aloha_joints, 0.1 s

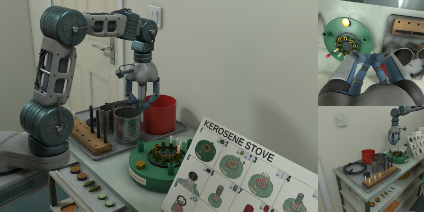R joints 66 -61 9 98 -1 73 -43, 485 -181 210, 0 0 -100, 78 62 0, 3, tips 0 -10 157, 11 0 157, 0 12 157, -11 0 157. Torso joints 577. Camera -439 -1031 752, 70 59 -40, 65 -76 2
[1.159, -1.072, 0.157, 1.714, -0.013, 1.273, -0.747, 0.02, 0.000, -0.010, 0.157, 0.011, 0.000, 0.157, 0.000, 0.012, 0.157, -0.011, 0.000, 0.157, 0.577]

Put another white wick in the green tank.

[1.207, -0.994, 0.179, 1.673, 0.021, 1.294, -0.862, 0.00, 0.000, -0.001, 0.151, -0.004, 0.000, 0.149, 0.000, -0.002, 0.149, 0.005, 0.000, 0.148, 0.577]
